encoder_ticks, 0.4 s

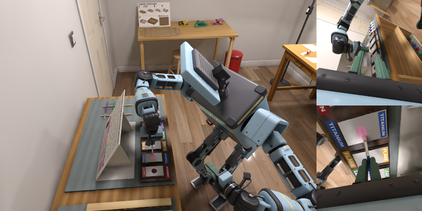R joints 143 23 -101 97 -73 94 11, 498 -106 91, -9 -16 -98, 87 -49 0, 8. L joints 70 72 -24 114 -29 71 -149, 416 231 192, -13 -97 -21, -12 22 -97, 28. Torso joints 260. Base. Camera 887 565 972, -42 -65 -63, -83 55 -1
3671,2307,896,3152,1215,3121,2176,8,2842,2862,1776,3347,1719,2856,349,28,260,0,0,2048

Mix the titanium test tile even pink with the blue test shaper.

3664,2267,902,3114,1218,3124,2180,5,2843,2861,1776,3348,1718,2856,350,28,259,0,0,2048
